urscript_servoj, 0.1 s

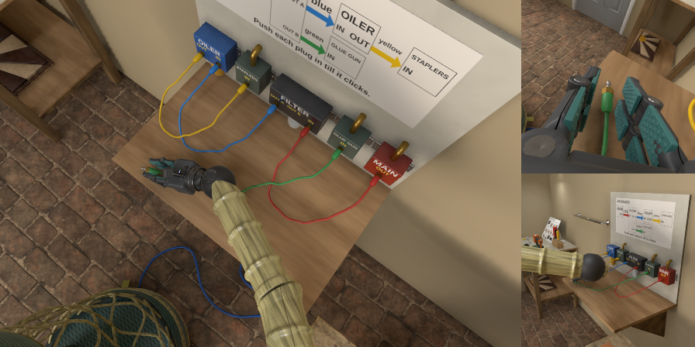R joints 80 11 69 88 -30 -39 89, 572 305 853, -49 72 -50, 83 56 1, 30. Torso joints 719. Camera 591 -126 1851, 21 24 -95, 81 -59 3
servoj([1.3876, 0.1964, 1.2115, 1.5329, -0.5249, -0.6888, 1.5562])
rq_move(187)
set_torso([0.719])

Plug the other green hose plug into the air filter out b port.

servoj([1.3848, 0.1906, 1.2123, 1.5227, -0.5240, -0.6995, 1.5505])
